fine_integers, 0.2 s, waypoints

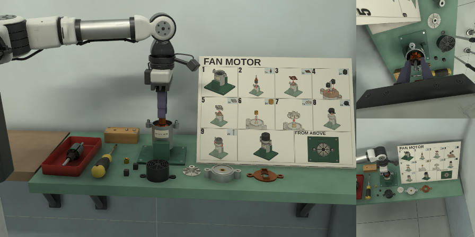R 696 -326 134, 0 1 -100, -100 1 0, 26. Camera -285 -422 472, 94 5 -34, 6 -100 0
69632,-32595,13409,-22075,22279,62,2575

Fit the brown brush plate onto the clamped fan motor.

69607,-32590,15571,-22121,22351,49,2575
